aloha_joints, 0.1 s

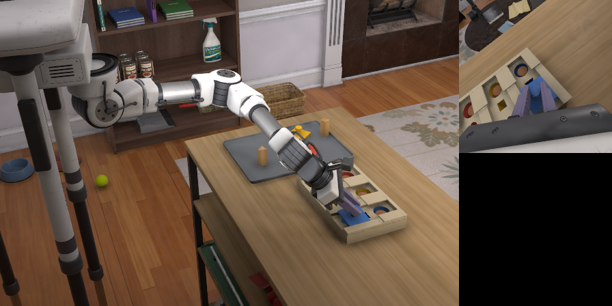R joints -25 82 95 102 141 73 -68, 839 -246 69, 68 -11 -73, -25 -96 -9, 21. Torso joints 634. Base. Camera 374 -1357 966, 12 84 -53, 99 -16 -4
[-0.443, 1.423, 1.663, 1.783, 2.463, 1.274, -1.193, 0.19, 0.634, 0.000, 0.000, 0.000]

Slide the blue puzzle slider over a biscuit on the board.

[-0.487, 1.392, 1.667, 1.814, 2.511, 1.216, -1.232, 0.17, 0.633, 0.000, 0.000, 0.000]
